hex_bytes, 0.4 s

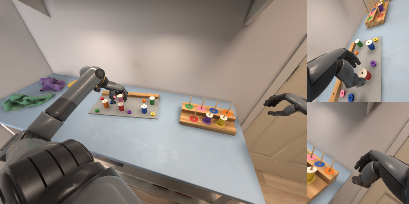R 526 369 396, -18 87 47, 7 -46 88, 23, tips 17 27 123, 25 66 125, 6 66 125, -14 67 121. L -204 458 563, 0 100 -1, -86 -1 -51, 45, tips 16 -16 124, 26 -77 125, 6 -78 125, -13 -40 67. Base. Head 41 40. Camera 548, 0 64 77, 100 0 0

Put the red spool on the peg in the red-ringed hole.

800800800800800800C3580080080080080080080080080080080080080C80B8FE80080080086C800800800800800800800800800800800800800800800800800
